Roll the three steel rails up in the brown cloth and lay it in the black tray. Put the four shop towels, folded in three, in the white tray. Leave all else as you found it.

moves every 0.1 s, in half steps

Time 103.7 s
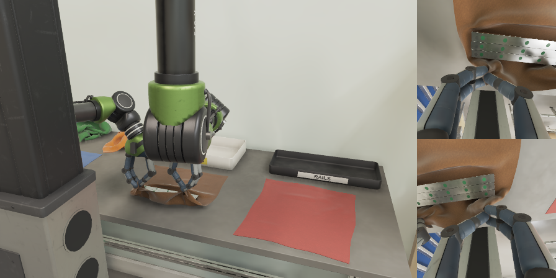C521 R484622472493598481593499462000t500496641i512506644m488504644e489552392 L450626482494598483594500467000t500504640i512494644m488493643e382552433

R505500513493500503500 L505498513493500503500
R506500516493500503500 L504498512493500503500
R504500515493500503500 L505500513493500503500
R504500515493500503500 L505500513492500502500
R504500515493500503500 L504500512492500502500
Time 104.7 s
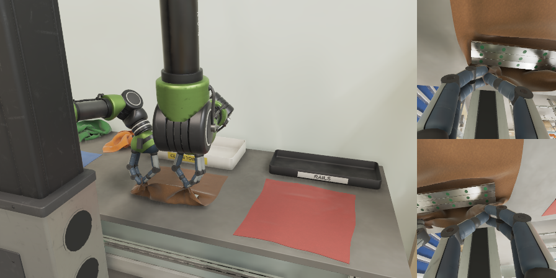C521 R486623478490595471593498462000t500496641i512506644m488504644e491552404 L452626488490596473594500467000t500504640i512494644m488493643e389552442

R505506513493500503500 L505504511493500503500
R504506512493500503500 L505504511493500503500
R504508512493500503500 L503504509493500503500
R504508512493500503500 L503504509493500503500
R505510511493500503500 L503506509493500503500
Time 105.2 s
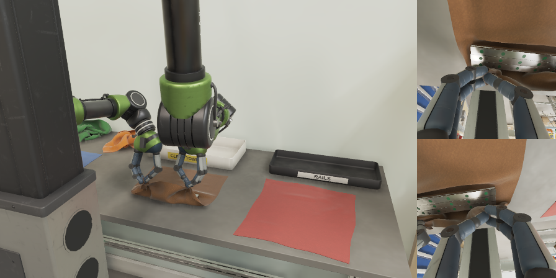C521 R487625480488594467593498462000t500496641i512506644m488504644e492552410 L452627490488594469594501467000t500504640i512494644m488493643e392552446

R505510511 L503508509493500503500
R505510511494500501500 L505508511494500501500
R503510509494500501500 L503508509494500501500
R502510511494500501500 L503508509494500501500
R503510509496500502500 L503508509493500503500
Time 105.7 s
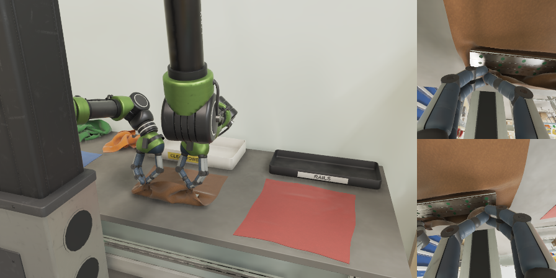C521 R488627482487592463593498462000t500496641i512506644m488504644e493551415 L453629492487593465594500467000t500504640i512494644m488493643e395551450

R503510509496500502500 L503508509493500503500
R503510509496500502500 L503508509493500503500
R502510508496500502500 L503510509494500501500
R502510508494500501500 L502510508494500501500
R502510508494500501500 L502510508494500501500
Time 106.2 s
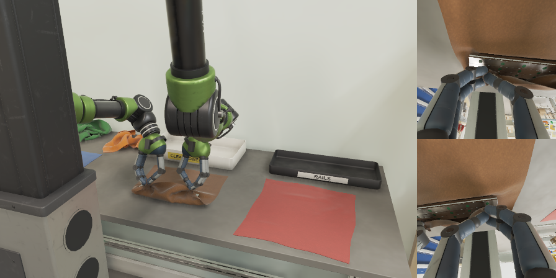C521 R489629484486591460593498462000t500496641i512506644m488504644e494551420 L454631494486591460594500467000t500504640i512494644m488493643e398550455

R503512507494500501500 L503510507493500503500
R503512507496500502500 L501510506
R504512505496500502500 L502508504494500501500
R501510503496500502500 L501510503494500501500t500485492i500515493m500514494
R502508501496500502500 Lt500483490i500517492m500516492
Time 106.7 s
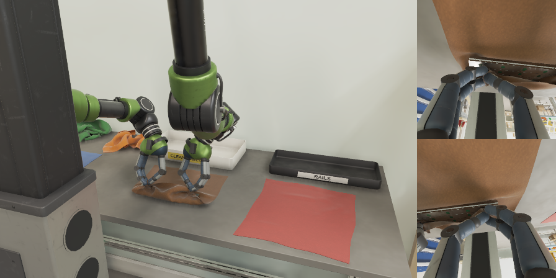C521 R489631486485589457593498463000t500496641i512506644m488504644e496549425 L454632495485589457594500467000t500504640i512494644m488493644e401549459

R498496499500500500500 L498498499502500501500
L498498496t500482490
hold
Lm500517492
Li500517491
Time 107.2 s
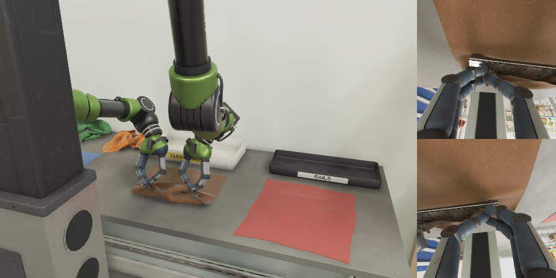C521 R489631486485589457593498462000t500496641i512506644m488504644e496550424 L454632495485589457594501467000t500504640i512494644m488493644e401549459

hold
Li500518491
R500498500 Lm500517491
hold
Rt500519489m500484492 Li500517492
R501498498t500514493i500488495m500489495 L498500499498500499500t500485492i500514493m500514493
Rt500511495i500490496m500491496 L496500499t500487493i500513494m500513494
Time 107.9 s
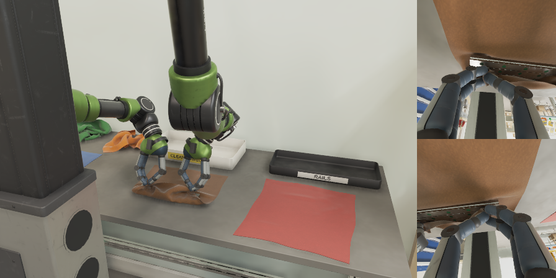C521 R489631486485589457593498463000t500496641i512506644m488504644e496550424 L454632495485589457594501467000t500504640i512494644m488494644e400549459

R504498498t500508496i500493497m500493497 Lt500490496i500510496m500510496
R504500498t500499501i500500499m500501500 L493500500t500501501i500501499m500501499
R505500496t500490503i500507502m500509502 L493500500t500510504i500493502m500493502
R505498496t500490504m500508502 L493500500t500511505i500492502m500493502
R505498496t500487503i500510502m500511502 L493500500t500515504i500487503m500490502
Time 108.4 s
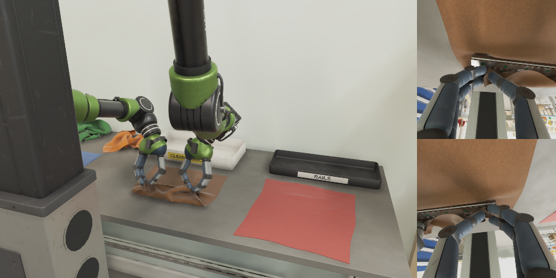C521 R490631485485589457593498462007t500487645i512512646m488512646e496550424 L453631495485589457594500467007t500513645i512491645m488488646e400549459

R505498496t500494501i500505501m500505501 L493500500t500506502m500495501
R505498496t500494500i500506500m500506500 L490500500t500505500i500485502m500494500
R505498496t500498500i500503500m500502500 Lt500501500i500487502m500497500
R506498499t500495500i500505500m500505500 L490500500t500504500i500485502m500495500
R506498499t500497500i500503500m500503500 L490500500t500503500i500488502m500497500
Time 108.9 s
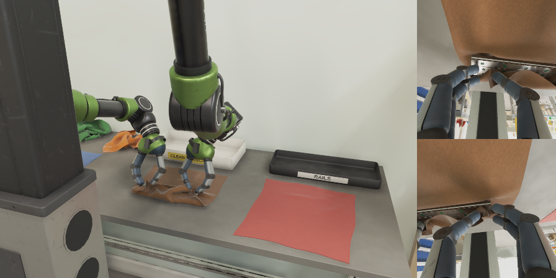C521 R491631485485589457593498463023t500479645i512519647m488519647e496550424 L452631496485589457594500467025t500521646i512478646m488480647e400549459

R506498499t500495500i500505500m500506500 L490500500t500505500i500487501m500495500
R507498497t500498500i500503500m500503500 L490500500t500503500i500490501m500497500
R505498496t500495500i500505500m500505500 L490500500t500505500i500489501m500495500
R507498497t500498500i500503500m500502500 Li500496501
R507496497503500499500t500495500i500505500m500505500 L493496503503500499500t500504500i500503500m500496500
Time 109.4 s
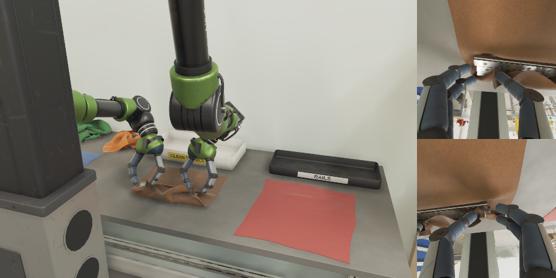C521 R493631485485589457593498462033t500474645i512525647m488525647e496550424 L451631496485589457594500467040t500527646i512466647m488474647e399549458

R507492500507500497500t500498500i500502500m500503500 L492494504507500497500t500504500m500496500
R509490504511500495500t500496500i500504500m500504500 L492490509511500495500i500504499
R511486508513500495500 L494486513513500495500t500503500m500497500
R512484511513500495500t500496500i500504500m500504500 L496484517513500495500t500503500i500499500m500497500
R514480515513500495500t500498500i500502500m500502500 L496482519513500495500
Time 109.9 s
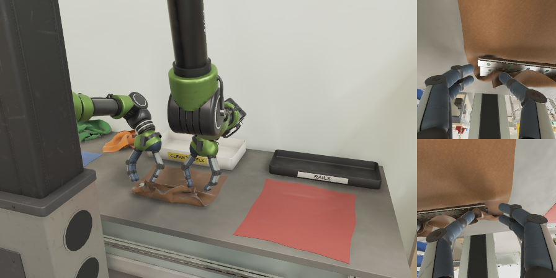C521 R495629486487592464593498462044t500469646i512530647m488530647e496550421 L450629499487592463594500467045t500532646i512470647m488470647e397550456

R513480516513500495500t500496500i500504500m500504500 L497482522513500495500t500503500i500497500m500497500
R514480519515500496500i500503500 L498482523515500496500
R512482518515498496500t500498500 L500482524516502494500
R510484517516498494500 L500484522516502494500
R507484517519498494500 L502484521517500493500
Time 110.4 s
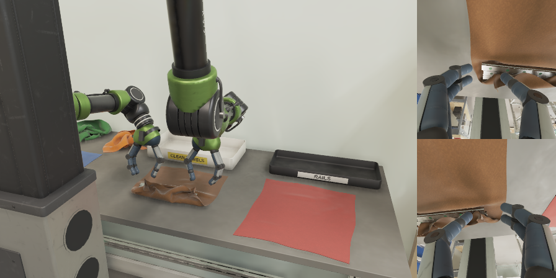C521 R498625491490596473593499463049t500466645i512533647m488533647e495551419 L450626504491596472594499467049t500534646i512467647m488467647e395551453

R507484517519498494500 L502484521519500494500
R507484517519496494500 L504484522519500494500
R507484517519496494500 L503484524519500494500
R507486517519496494500 L503486524519500494500
R508484520519496494500 L505486525519500494500
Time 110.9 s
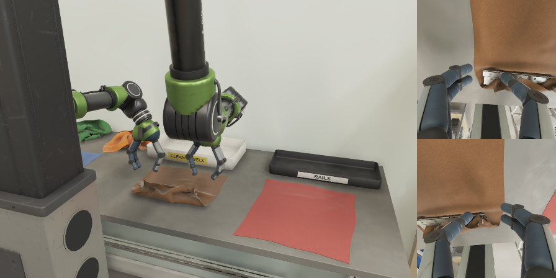C521 R499623495495599485594500465049t500466645i512533647m488533647e494551415 L451624509495599484594500467050t500534646i512467647m488467647e394551451

R508484520519498494500 L506486526519500494500
R508484520519498494500 L505484528519500494500
R506486519519498494500 L507484529519500494500
R506486519519496494500 L507486529519500494500
R504490515 L505490521513500495500
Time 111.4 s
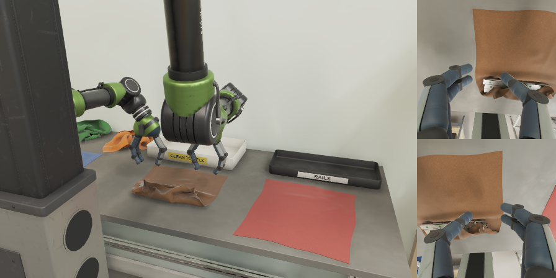C521 R501620499499600497594500466049t500466645i512533647m488533647e494552413 L452621515499600497594500467050t500534646i512467647m488467647e393551449

L504492512
L501496506504500498500
R499498502
hold
hold
R491500489 L497498486t500499500m500501500
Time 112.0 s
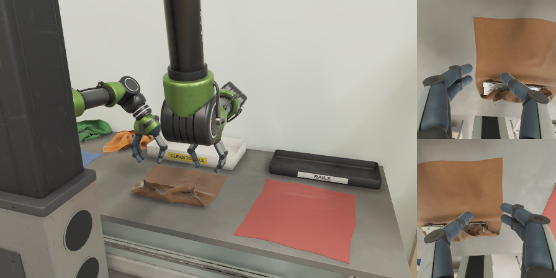C521 R501620500500600499594500467049t500466645i512533647m488533647e494552412 L452620516500600499594500467050t500534646i512467647m488467647e392551449

R483500479 L497496473
R474500470t500506499i500495499m500495499 L496496461t500494498i500504499m500504499
R469498464t500503500i500497500m500497500 L496494456t500496500i500503500m500503500
R467498460t500506499i500495499m500495499 L495496451t500494499i500505499m500505499
R465498459503500499500t500514496i500489498m500489498 L494496449t500487497i500511498m500511498
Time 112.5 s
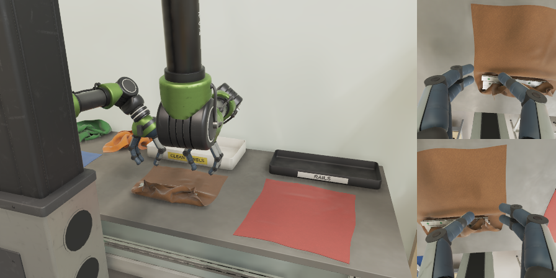C521 R497620495500600499594500467042t500470645i512529646m488529646e492552407 L452620510500600499594500467041t500529645i512470646m488471646e390552444

R465500456t500503500i500498500m500497500 L493498447t500498500i500502500m500502500
R464500453t500509498i500492499m500492499 L494498445t500492498i500507499m500507499
R465500452t500499502i500500501m500500501 L494498442502500501500t500504502i500499501m500498501
R467500450t500498502 L492498441t500501501i500501501m500501501
R468502448 L489498442t500499500i500501500m500501500
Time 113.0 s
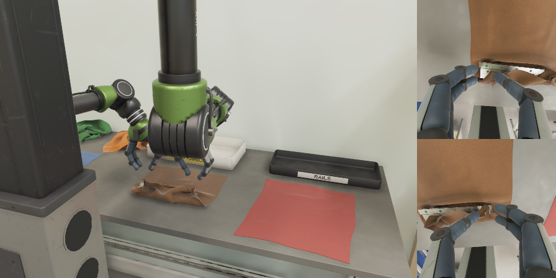C521 R490620487500600500594500467028t500478645i512523646m488523646e489552397 L451620500500600500594500467030t500524645i512476646m488476646e385552436

R469502447t500498501 L489498442t500500501i500502501m500501501
R472502446t500504499i500498500m500498500 L488500440t500495499i500504499m500504499
R473504445t500502500 L489504439501500498500t500500501i500501501m500501501
R474508443t500506498i500497499m500497499 L487508438t500496499i500503499m500504499
R474512443t500500501i500498500m500499500 L487512438t500501501i500500501m500500501
